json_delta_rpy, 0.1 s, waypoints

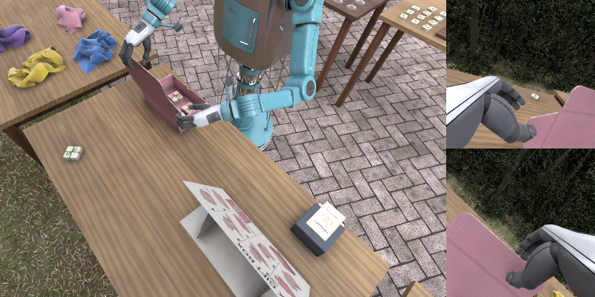R 615 -41 1068, 28 0 -96, 96 -1 28, 35, tips 15 21 124, 21 73 125, 4 71 125. L 602 194 995, 11 -89 -44, -99 -12 0, 44, tips 15 -17 124, 21 -76 125, 4 -76 125. Base. Camera 948 681 1669, -42 -36 -83, -71 71 4

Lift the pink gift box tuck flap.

{"right": {"position": {"x": -0.3, "y": 0.2, "z": 0.7}, "rotation": {"roll": -0.1, "pitch": 0.1, "yaw": 0.0}, "grip": 0.29, "thumb": {"thumb_x": 0.0, "thumb_y": 3.9, "thumb_z": 0.0}, "index": {"index_x": 0.0, "index_y": -3.9, "index_z": 0.0}, "middle": {"middle_x": 0.0, "middle_y": -4.9, "middle_z": 0.0}}, "left": {"position": {"x": -0.9, "y": -0.1, "z": -0.3}, "thumb": {"thumb_x": 0.1, "thumb_y": 0.1, "thumb_z": 0.0}, "index": {"index_x": 0.5, "index_y": 0.1, "index_z": 0.0}, "middle": {"middle_x": 0.2, "middle_y": 0.6, "middle_z": 0.0}}, "base": {"forward": 0.6, "left": 0.2, "turn_left": 0.0}}
